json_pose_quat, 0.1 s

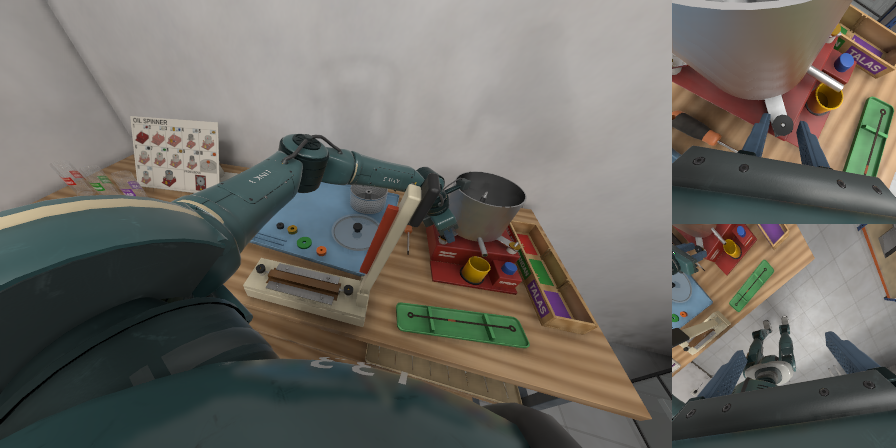R 369 -193 1387, 0 0 -100, 0 -100 0, 110. L 655 97 960, 38 -37 -85, -71 -71 0, 38. Base. Head 39 43. Camera 93 53 1423, 57 47 -68, 63 -77 0
{"right": {"position": [0.369, -0.193, 1.387], "rotation": [0.000, -1.000, 0.000, 0.000], "gripper": 0.110}, "left": {"position": [0.655, 0.097, 0.960], "rotation": [0.104, 0.888, -0.369, 0.256], "gripper": 0.038}, "base": [0.000, 0.000, 0.000], "head": [0.687, 0.747]}

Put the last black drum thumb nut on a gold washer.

{"right": {"position": [0.370, -0.193, 1.387]}, "left": {"position": [0.655, 0.097, 0.961], "rotation": [0.104, 0.887, -0.370, 0.255]}, "head": [0.688, 0.747]}
